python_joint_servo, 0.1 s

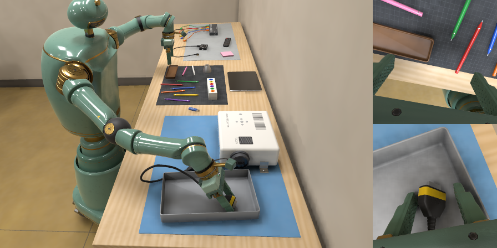R joints 74 44 -26 38 64 -74 5, 685 -609 26, 53 -20 -83, -13 -98 15, 53. L joints 101 74 -75 125 143 -127 97, 405 330 133, 0 0 -100, 0 -100 0, 110. Torso joints 247. Camera 616 -1195 733, -8 82 -57, 100 6 -5
right.servo_j([1.283, 0.761, -0.461, 0.655, 1.122, -1.289, 0.079])
right.gripper.move(0.053)
left.servo_j([1.758, 1.286, -1.307, 2.175, 2.498, -2.220, 1.693])
left.gripper.move(0.110)
torso.move(0.247)

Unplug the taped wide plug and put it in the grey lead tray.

right.servo_j([1.287, 0.759, -0.463, 0.650, 1.120, -1.286, 0.076])
right.gripper.move(0.064)
